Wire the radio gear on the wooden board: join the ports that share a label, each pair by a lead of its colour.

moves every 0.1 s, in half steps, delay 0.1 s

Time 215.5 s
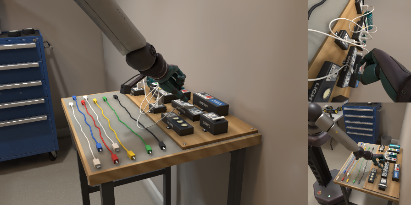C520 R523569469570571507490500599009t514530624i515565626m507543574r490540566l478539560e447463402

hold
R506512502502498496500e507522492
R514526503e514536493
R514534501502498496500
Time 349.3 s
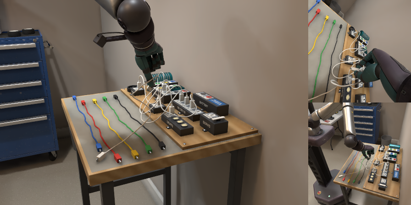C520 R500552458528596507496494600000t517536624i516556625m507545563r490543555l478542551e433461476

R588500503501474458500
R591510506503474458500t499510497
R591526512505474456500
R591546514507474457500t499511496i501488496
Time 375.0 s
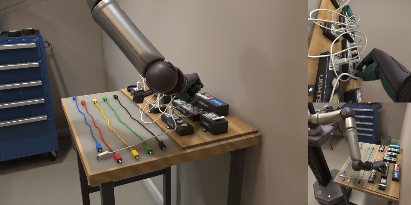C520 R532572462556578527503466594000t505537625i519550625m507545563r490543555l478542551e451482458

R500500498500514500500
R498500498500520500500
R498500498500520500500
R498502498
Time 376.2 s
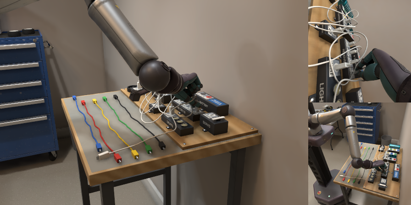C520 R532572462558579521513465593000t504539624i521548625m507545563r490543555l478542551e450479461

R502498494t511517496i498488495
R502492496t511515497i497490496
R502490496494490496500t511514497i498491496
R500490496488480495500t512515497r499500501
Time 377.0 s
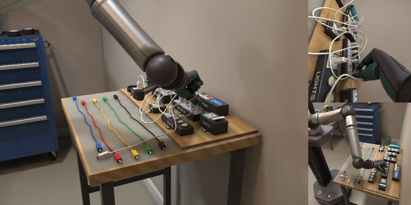C520 R532571462558579523495475597000t504535625i517550625m507544565r490542558l478541552e450480461

R498498496482468493500r500499502
R500498496484468495500m500500502l500500501
R500498498488478497500
hold
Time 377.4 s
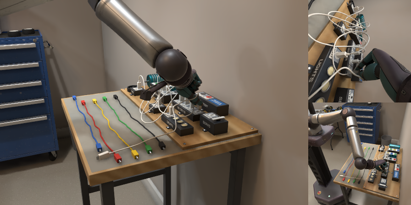C520 R532571462556579525478485596000t505535625i517551625m507544568r490541560l478540554e451483460

hold
hold
hold
R498480500
R496458502e491480511
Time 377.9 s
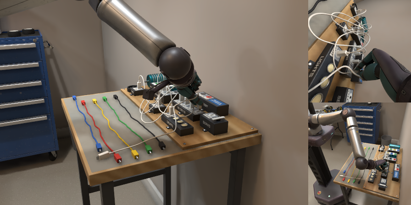C520 R532571462556579525476486596000t505535625i517551625m507544568r490541560l478540554e451483460

R489426509502504504500e477454521
R479406519507512510500
R466406536511520517500
R455416549513526523500
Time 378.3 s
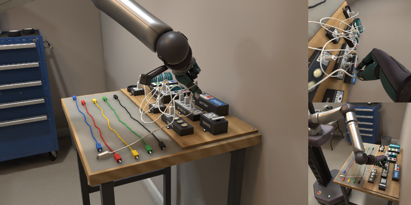C520 R530560464554580525480484597000t505535625i517551625m507544568r490541560l478540554e448477463

R446440561518528527500
R438460566520530529500
R434478562522530529500
R431486558524530527500
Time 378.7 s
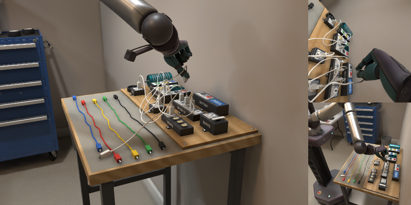C520 R522550473546585525499473596000t505535625i517551625m507544568r490541560l478540554e440465469

R429494552526530524500
R429498548527530522500e459466521
R424504543529530522500e463470518
R422506541531528520500
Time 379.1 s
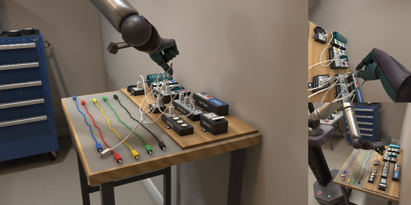C520 R509550483538587531522459589000t505535625i517551625m507544568r490541560l478540554e431456473

R420510537533528518500
R418514533535528516500
R414518533535526514500
R410524534537526512500
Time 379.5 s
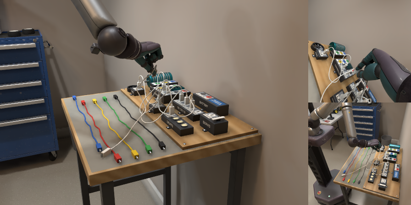C520 R497551489536584540537448576000t505535625i517551625m507544568r490541560l478540554e427453474

R408536534537526508500
R408550534538526506500e514548527
R416572531538524502500
R429590526536524500500
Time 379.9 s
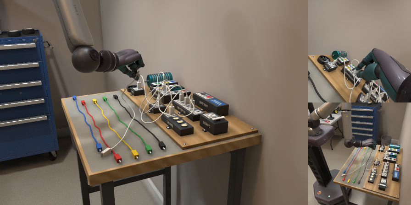C520 R481559497539575553551434555000t505535625i517551625m507544568r490541560l478540554e428458478

R449598517530520498500
R466592508524516497500
R482574503
R490558499
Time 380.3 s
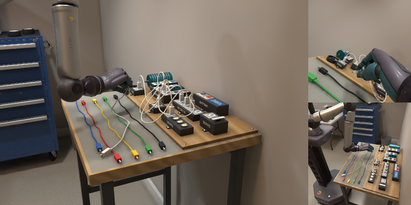C520 R475572499545567559555427541000t505535625i517551625m507544568r490541560l478540554e435473481

R496542498
R498532498
R498522498
R498516498
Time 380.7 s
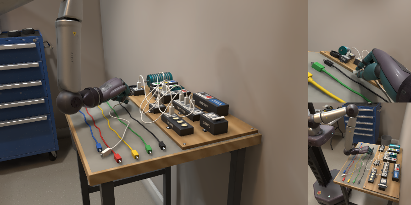C520 R474579500546565560554426539000t505535625i517551625m507544568r490541560l478540554e438483481

hold
hold
hold
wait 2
R500496496t508510498i501494498
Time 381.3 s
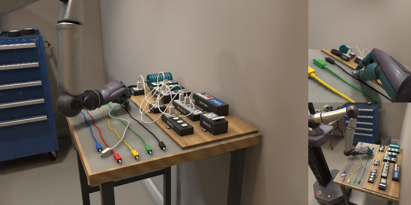C520 R474581500546565560554426539000t505535625i517551625m507544568r490541560l478540554e438485481

R502494494t503503500i500498500
R503494488t500499500i500501500
R501494482t500497500i499503501
R497492476t500495500i499504501
R490490471t506487499i498516500m500500503r500500502l500500502e502502498
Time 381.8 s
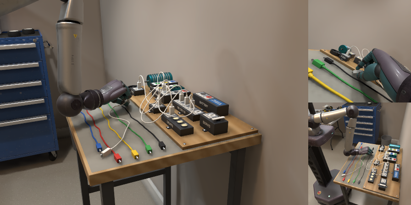C520 R474580498546565560554426539000t505533625i517553626m507544568r490541560l478540554e439485481

R482482467t508492499i499513499m500500505r500500503l500500503
R472472464500502500500t508496499r500501503
R470464464498506502500t505501499i499503499r500500502
R474456466494512502500m500500502r500500502l500500502
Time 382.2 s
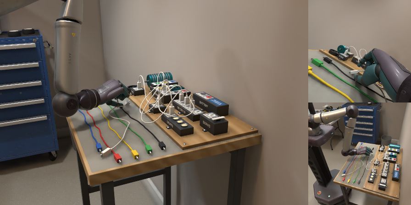C520 R472578494546566560555426539016t512524625i516567626m507544572r490542563l478540557e439484480

R480454467488520507500t501502500
R484452469483528509500
R488454467479534513500r500499501l501499501
R490454465477536515500
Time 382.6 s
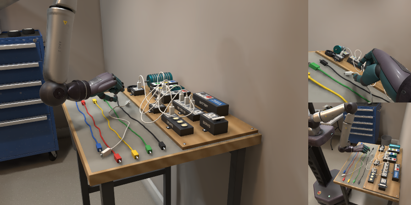C520 R468570487550571549562431537014t515527624i515567625m507544574r490542564l478540559e435470479

R492458464479532513500i500499500r500499501
R492464468483526511500
R495476476489516509500
hold
